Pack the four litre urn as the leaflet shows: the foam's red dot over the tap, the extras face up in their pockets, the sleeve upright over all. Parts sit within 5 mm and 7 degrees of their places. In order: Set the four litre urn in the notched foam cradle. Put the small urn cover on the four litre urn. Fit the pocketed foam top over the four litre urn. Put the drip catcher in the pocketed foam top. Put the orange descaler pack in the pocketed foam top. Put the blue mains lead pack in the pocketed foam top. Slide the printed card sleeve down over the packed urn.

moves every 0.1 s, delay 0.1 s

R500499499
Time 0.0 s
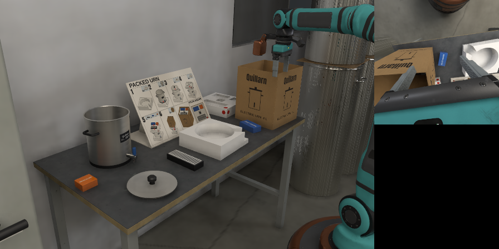C522 R606588614500600500440500420110

R500495499
R500489499
R501481498
R501475498
R501476498
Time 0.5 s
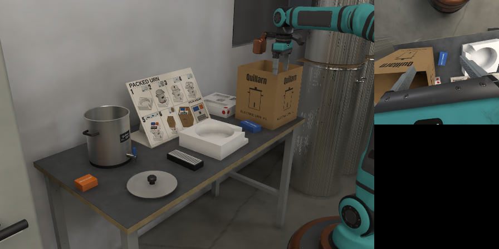C522 R606586614500600500440500420110

R500480499
R500488499
R500493499
hold
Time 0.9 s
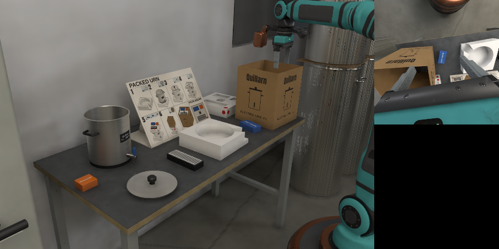C522 R606578614500600500440500420110

hold
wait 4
R501498497
hold
hold
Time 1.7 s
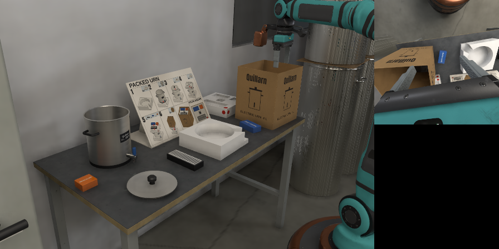C522 R606578614500600500440500420110

hold
hold
B503497500
B511490500
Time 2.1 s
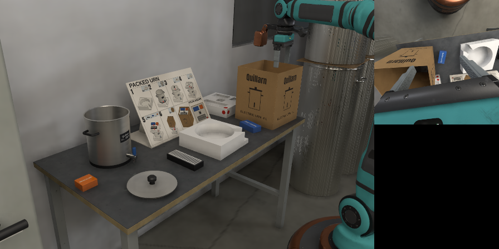C522 R606578614500600500440500420110

B522480500
B532471500
B540464501
R501499500 B545459501
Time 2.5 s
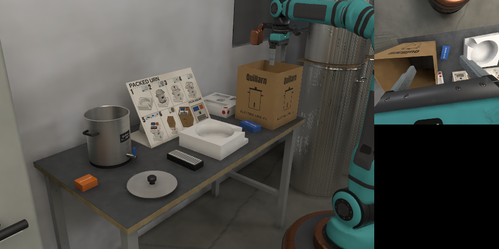C522 R603578627500600500440500420110

B547457500
B545459500
B541463500
B534470501
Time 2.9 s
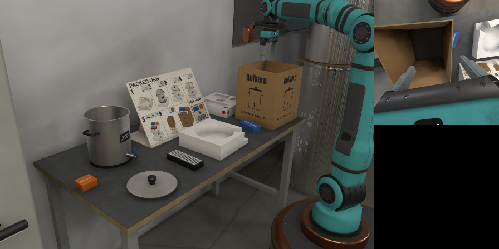C522 R598578652500600500441500420110

B524478500
B513488500
hold
hold
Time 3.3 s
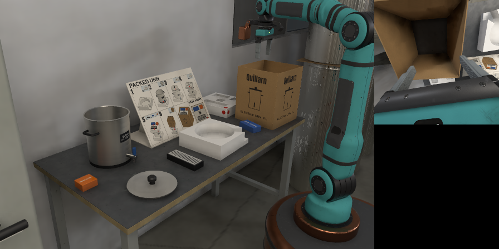C522 R596578663500600500441500420110

hold
hold
hold
hold
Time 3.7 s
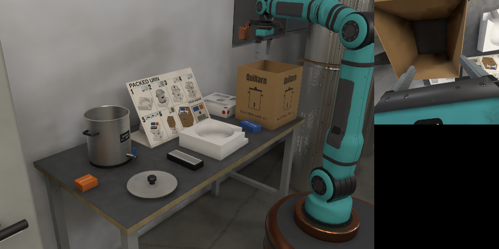C522 R596578663500600500441500420110

R499499498500500500485
R493499495
R484499491500500500483
R470499483500499500500
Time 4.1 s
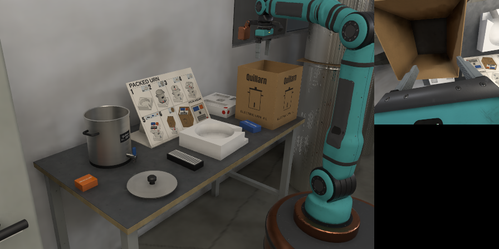C522 R594578662500600500441500420085

R458500476500498500485
R445500470500497500500
R437500466500495500486
R433500464500493501500
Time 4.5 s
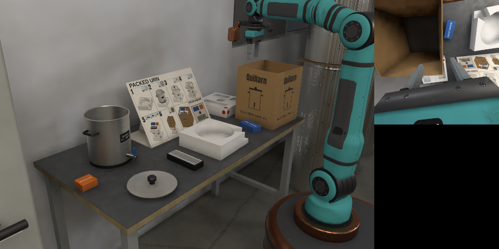C522 R579578654501600500443500418055

R432500463500492501485
R432501463500491501500
R431501463500490501500
R431501463500489501500
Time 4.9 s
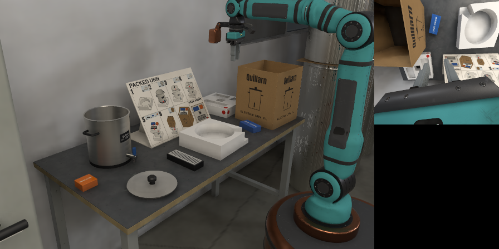C522 R556579642501600500451501413036

R431500463499488501500
R431501463499488501500
R431501463499488501500
R431501463500489501500
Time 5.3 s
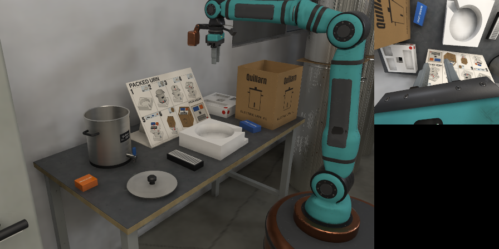C522 R532579629501600500464500407036

R431501463500489501500
R431502464500489500500
R432501464499488500500
R432501464499488501500
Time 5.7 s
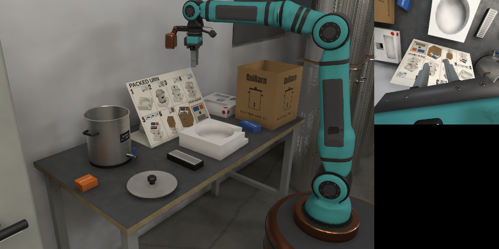C522 R508580617501600501477501403036

R432501464499489501500
R431501464499489501500
R431501464500489500500
R431501464500488501500
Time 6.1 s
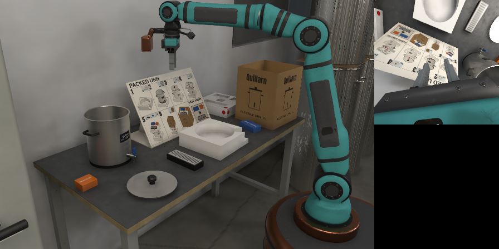C522 R484580604501600500490500400036

R432501464500488501500
R432501464499489501500
R432501465499489500500
R432502465499489500500
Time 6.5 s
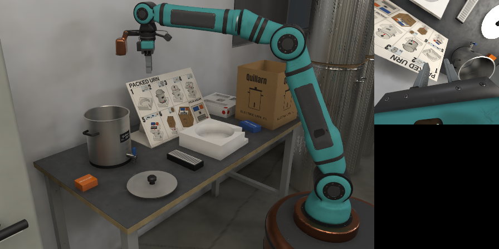C522 R460581591500600501504501400036

R433504465500489500500
R434510465500491501500
R437518467500492501500
R445528471499494501500
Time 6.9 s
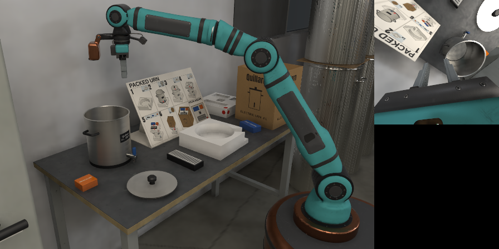C522 R436583579500600501517501401036

R456536477499496500500
R471539485
R483537492500499500500
R494529496500499501500
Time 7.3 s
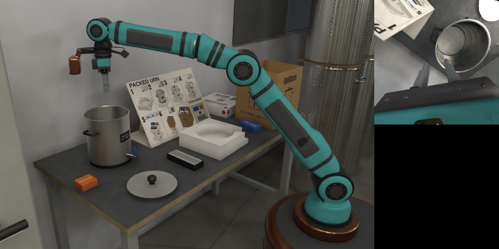C522 R421596571501600500521500402036

R498520498
R501510499
hold
hold
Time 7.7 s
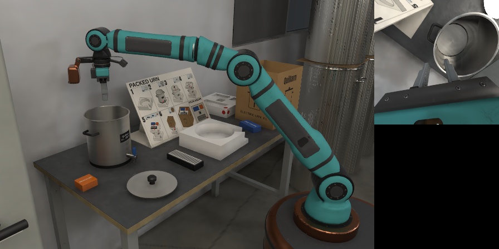C522 R420603570500600500522500402036

hold
hold
hold
R502499501
R502498502
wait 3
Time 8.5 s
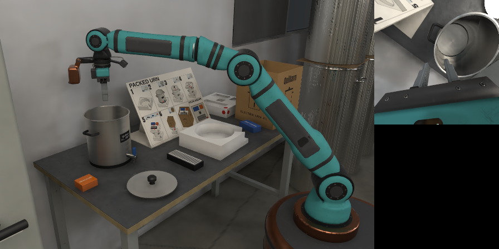C522 R420603571500600500522500402036

R502506501
R503514502
R503525502
R502533502
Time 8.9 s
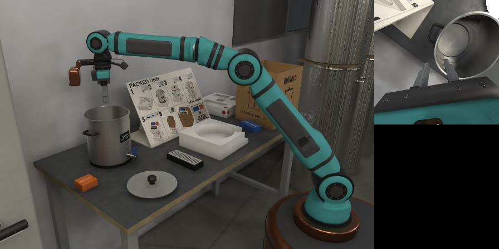C522 R420606571500600500522500402036

R502538501
R502539501
R502534500500500500500
R502528500
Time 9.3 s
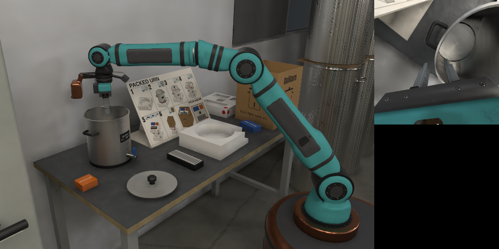C522 R420618572500600500522500402036

R501520500
R501513500
R501506500
hold
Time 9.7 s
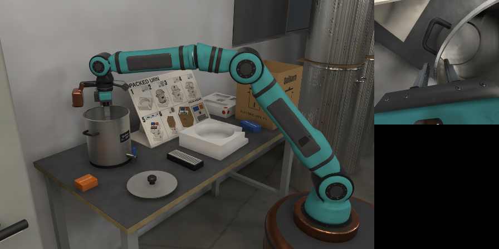C522 R420627572500600500522500402036

hold
R501498500500500500464
hold
hold
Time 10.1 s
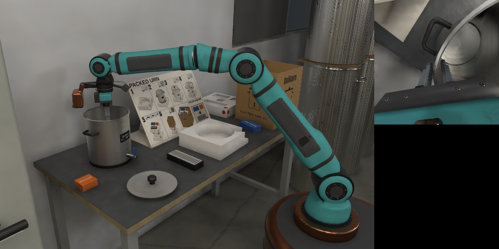C522 R420628571500600500522500402011

hold
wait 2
R502493501
R502487501
R502477501
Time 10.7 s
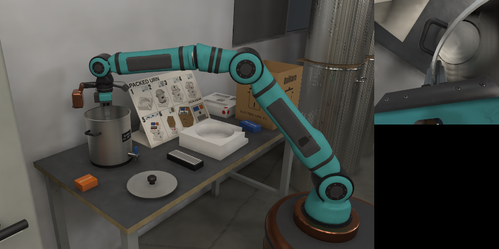C522 R420628571500600500522500403004

R502467499
R503460498
R503460499
R503463501
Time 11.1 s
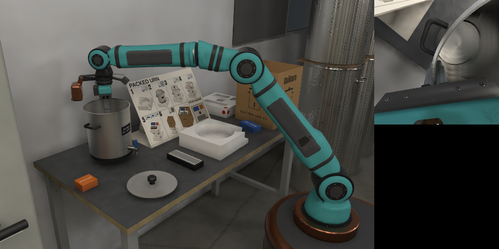C522 R420618572500600502522502403004

R503471500
R503481500
R502491500497500500500
R502494499
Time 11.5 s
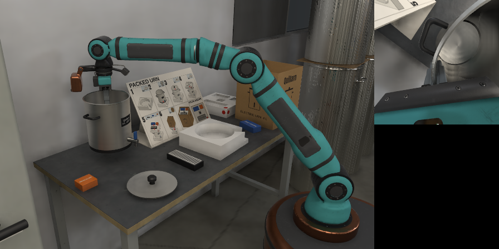C522 R421611572500600503522503402004

R502494498496499499500
R502495499495500499500
hold
hold
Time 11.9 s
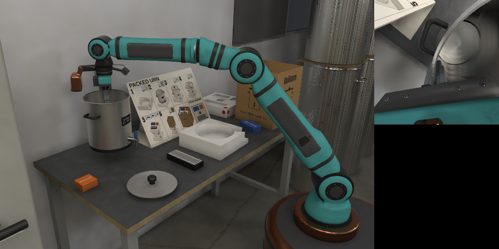C522 R421611572500600501523501403004

R509494498497500499500
R516493496496499498500
R529492494
R539491492496498499500
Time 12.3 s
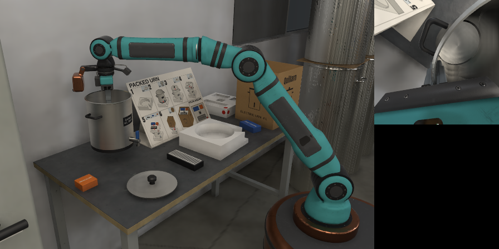C522 R424611571500600501523501403004

R551491489497496500500
R560489486497493499500
R566489486497491499500
R568489487496489499500
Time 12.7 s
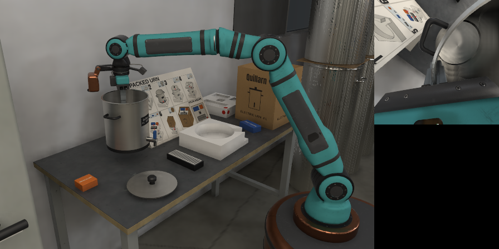C522 R441609568500600502528502404004

R569489492496489499500
R570488496497489499500
R570489504497489499500
R569488510497489499500
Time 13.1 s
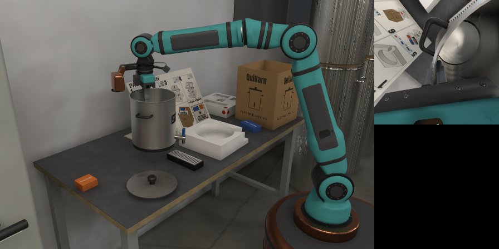C522 R464607565499600502541502409004

R567489519497489498500
R564489526498489499500
R561489533498489499500
R559489538497489498500
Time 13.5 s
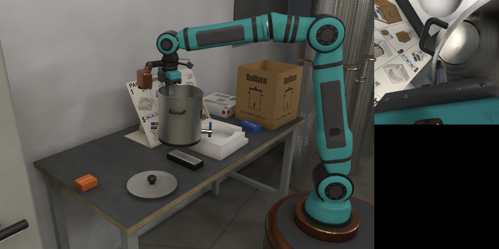C522 R487605572497600502554503416004

R555490542497489498500
R552492544498490499500
R548493542498492499500
R543495538498495498500
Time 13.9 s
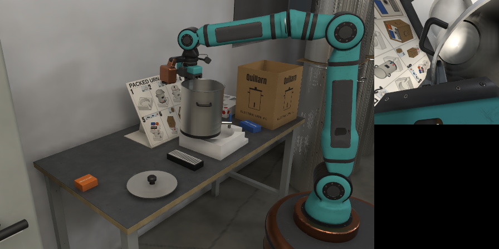C522 R506604587496600502565504424004

R535499532498497497500
R528504525
R518505516
R511506508497500498500
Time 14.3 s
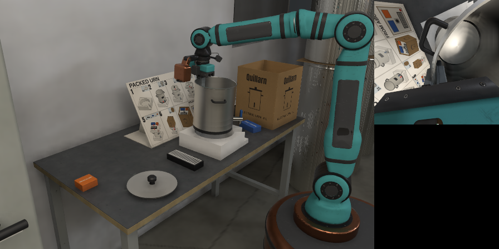C522 R517605598496600502568504427004

R504503503
hold
hold
R502496499498500497500
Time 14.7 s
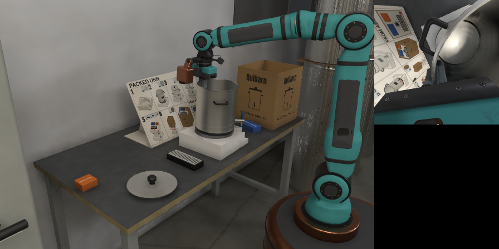C522 R519608599496600502568504427004

hold
R501496499498500497500
hold
hold
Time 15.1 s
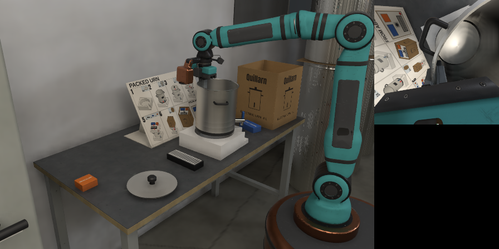C522 R519608599497600502568503427004

hold
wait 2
R502496498
hold
hold
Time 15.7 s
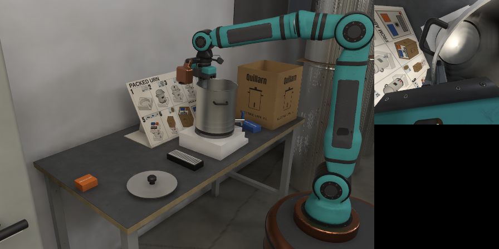C522 R519608599497600502568503427004

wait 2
R502497499
R501498500499500497500
R501499500499499497500
R500499500
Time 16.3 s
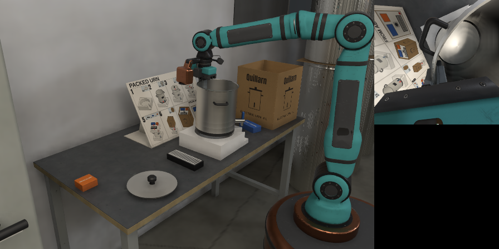C522 R519608599497600502568503427004

R501500499
R502500499
R503500498
R504499497
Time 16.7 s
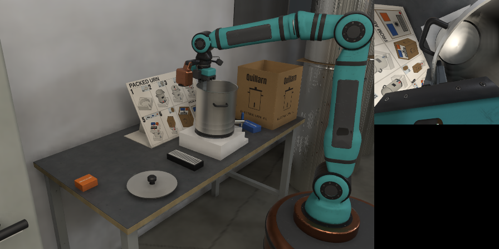C522 R518610599498600503569503427004

R503499498
R502501499
R501506500497500497500
R500510501497500496500
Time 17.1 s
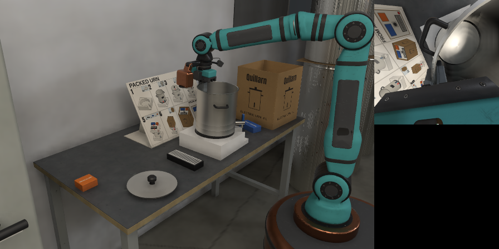C522 R519611599498600503569503427004

R499514501496500496500
R499516502496500496500
R500517501496500496500
R501515501
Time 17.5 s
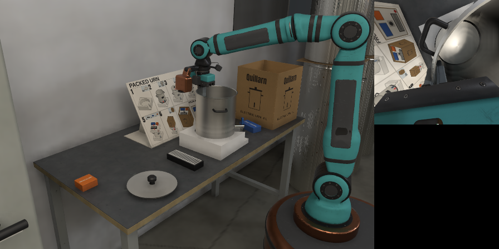C522 R518617599500600501569501427004

R501510500
R501506500
hold
hold
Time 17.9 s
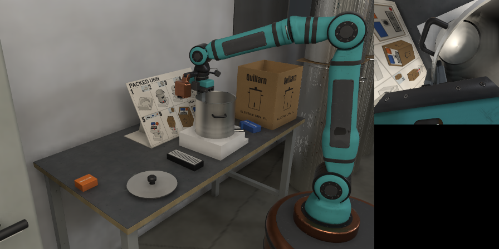C522 R518623600501600501569500427004

hold
R502500499500500500515
R502499499
hold
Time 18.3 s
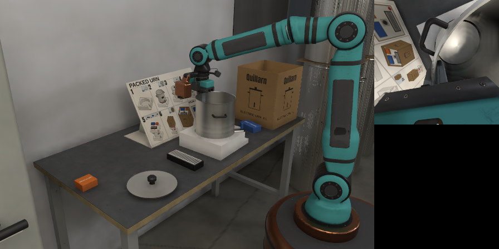C522 R518623600500600500569500427016

hold
R501499500500500499500
R501499500
hold
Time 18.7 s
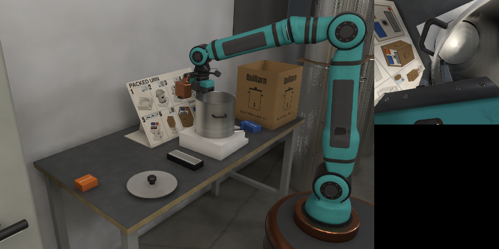C522 R518623600501600500569500427019

hold
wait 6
R501492500
R501483500
R501470500
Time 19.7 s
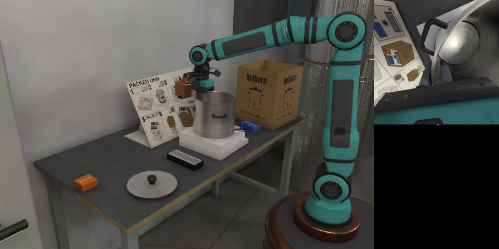C522 R518622600501600500569499427019

R501460500
R500450499
R499445496
R494451484
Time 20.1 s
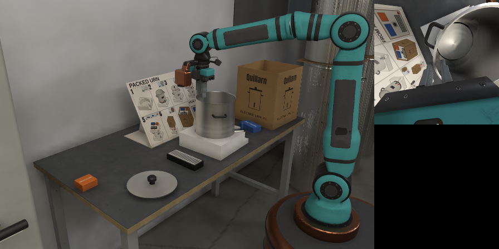C522 R518608600501600500569500427019

R487463469
R478482451
R472496438500500500508
R469508431
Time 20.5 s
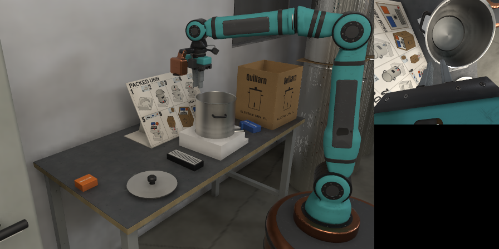C522 R513596588501600501569500427019

R468515428499500501508
R468519429
R468521429499500501508
R468521429
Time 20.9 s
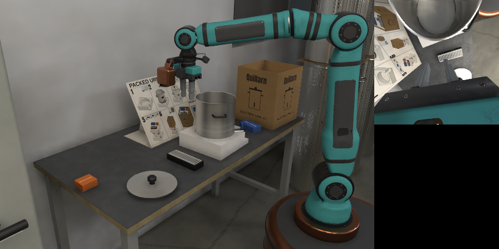C522 R501602564501600501569500427042

R468522429499500500508
R468522429
R468522430499500501508
R469523430
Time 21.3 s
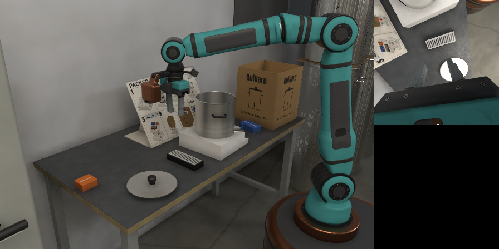C522 R490609539501600501569500427058

R469524431
R470529432
R471536436
R476544445
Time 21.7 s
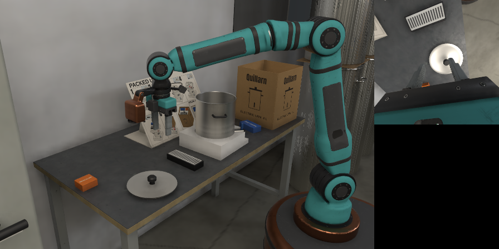C522 R479618515501600501569500427058

R480549456
R487548470
R493543482
R498533492
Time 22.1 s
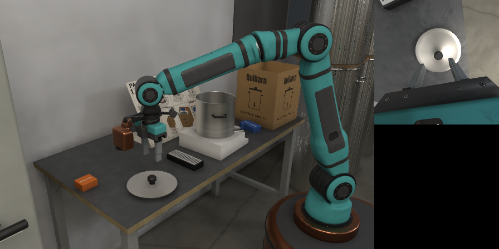C522 R472635501501600501569500427058

R500522497
R500512500
R501505500
hold
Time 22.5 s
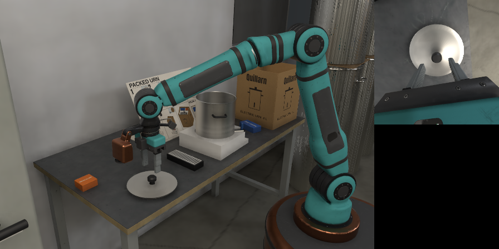C522 R472643499500600500569500427058

hold
hold
R501507500
R501517500
R501526500
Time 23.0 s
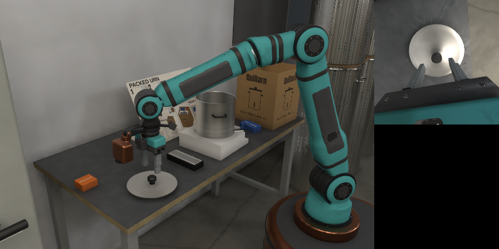C522 R472644499500600500569500427058

R501529500
R501524500500500501500
R502518500
R501509500
